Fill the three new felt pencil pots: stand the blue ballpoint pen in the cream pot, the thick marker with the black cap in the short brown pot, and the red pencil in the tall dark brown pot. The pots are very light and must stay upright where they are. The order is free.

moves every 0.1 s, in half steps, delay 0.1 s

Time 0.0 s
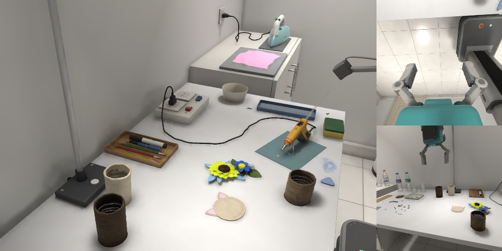C530 R581577373500600501541500591070e603529386

hold
R493500509
R479500521500500502495
R460500539502500502500
R446500555501500504492
R432500570501500504500
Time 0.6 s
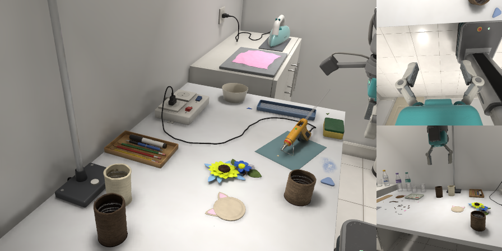C530 R575577379498600501541500591064e600529390

R420500582503500504493
R412500587503500506500
R411500589503500506493
R413498589503500506500
R413498589503500506492
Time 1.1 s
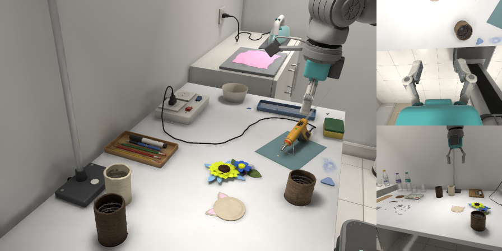C530 R553577401494600503541500591051e582529407

R411498589503500506500
R411498589503500506493
R411498589505500507500
R411498589505500507493
R413498589503500506500
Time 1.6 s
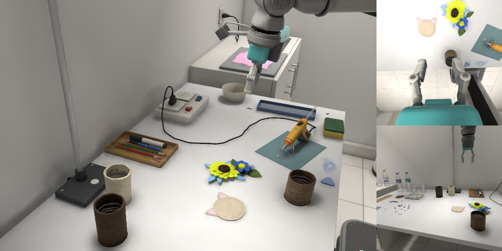C530 R530577426488599506541500591040e562529426

R413498589503500506492
R411498589503500506500
R412498587503500506493
R414498587503500506500
R413496589503500506493
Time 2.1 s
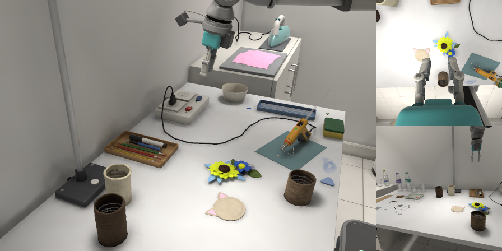C530 R506577450483598508541500591026e542529445

R413496589503500506500
R413496589503500506500
R421496580503502506500
R430496569
R446498553501500504500
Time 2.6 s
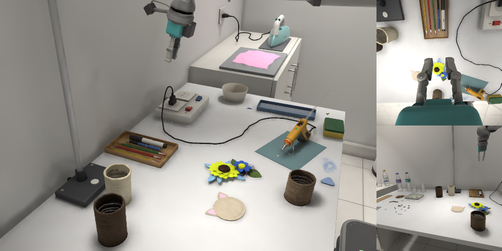C530 R483576473478597510542500591020e521529465

R462498539
R481498522502500502500
R493498507
hold
hold
hold
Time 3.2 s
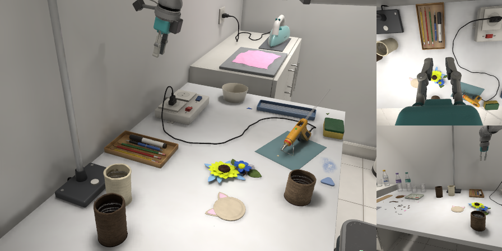C530 R476576480477597511542500591020e513528473

R500506498e500506498
R500514500e500514500
R500524500e500524500
R500532500e500532500
R500540500e500540500
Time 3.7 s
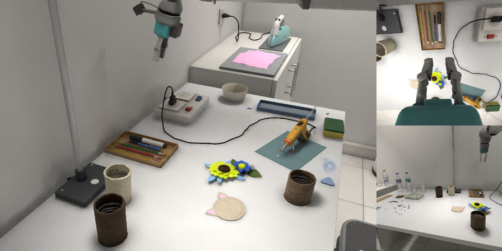C530 R476579480477597511542500591020e513531473

R500548500e498544500
R500556500e496544501
R500558500e496544501
R500554500e500544500
R502556500e500544500
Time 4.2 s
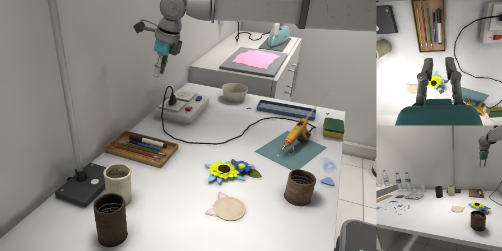C530 R476592480478597510542500591020e513543473

R502554500e500544500
R500554500e500544500
R500558500e498544500
R500558500e498544500
R500558500e500544500
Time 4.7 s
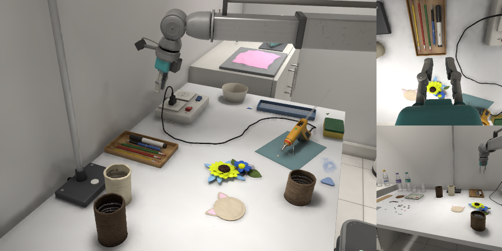C530 R476604480478597510542500591020e513556473

R500556500e500544500
R500556500e500544500
R500556500e500544500
R500554500e500544500
R500556500e500544500
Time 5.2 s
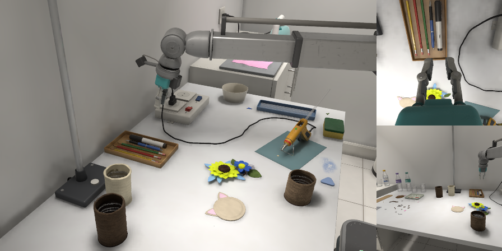C530 R476617480478597510542500591020e513568473

R500556500e500544500
R500556500e500544500
R502556498e500544500
R502556498e500544500
R500556500e500544500
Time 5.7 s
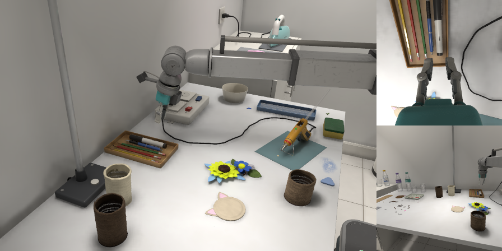C530 R476629480477597510542500591020e513581473

R500554500e500544500
R500546500e502544500
R500536500e504538499
R500522500e502524500
R500508500e500508500
